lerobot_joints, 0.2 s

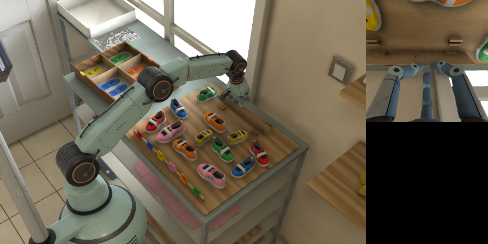R joints 96 57 47 14 62 -70, -90 -742 900, 0 -27 -96, 86 -49 14, 18, tips 0 -17 146, 15 8 146, -15 8 146. Torso joints 165. Base. Camera -960 319 2144, 53 -45 -71, -64 -77 1
{"j1.pos": 96.5, "j2.pos": 57.2, "j3.pos": 47.5, "j4.pos": 14.1, "j5.pos": 61.6, "j6.pos": -69.6, "grip.pos": 13, "thumb_x.pos": 0.0, "thumb_y.pos": -16.6, "thumb_z.pos": 146.2, "index_x.pos": 14.9, "index_y.pos": 8.1, "index_z.pos": 146.1, "middle_x.pos": -14.9, "middle_y.pos": 8.5, "middle_z.pos": 146.5, "t1.pos": 164.8, "forward.pos": 0.0, "left.pos": 0.0, "turn_left.pos": 0.0}

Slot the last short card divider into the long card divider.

{"j1.pos": 96.4, "j2.pos": 57.4, "j3.pos": 48.7, "j4.pos": 14.7, "j5.pos": 60.0, "j6.pos": -70.1, "grip.pos": 13, "thumb_x.pos": 0.0, "thumb_y.pos": -16.7, "thumb_z.pos": 146.2, "index_x.pos": 14.9, "index_y.pos": 8.2, "index_z.pos": 146.0, "middle_x.pos": -14.7, "middle_y.pos": 8.3, "middle_z.pos": 146.3, "t1.pos": 164.8, "forward.pos": 0.0, "left.pos": 0.0, "turn_left.pos": 0.0}
